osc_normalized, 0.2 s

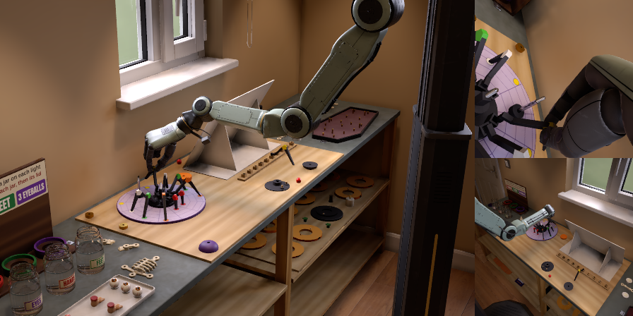R 751 -189 110, 32 -15 -93, 84 49 21, 0, tips 19 44 149, 22 66 150, 8 54 76, -14 52 67. Base. Camera 281 1857 979, 9 -92 -37, -100 -10 1

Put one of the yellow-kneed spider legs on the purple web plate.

[-0.013, -0.001, -0.013, 0.000, 0.000, 0.000, 1.00, 0.000, 0.000, 0.000, 0.000, 0.000, 0.000, 0.000, 0.000, 0.000, 0.000, 0.000, 0.000, 0.000, 0.000, 0.000]
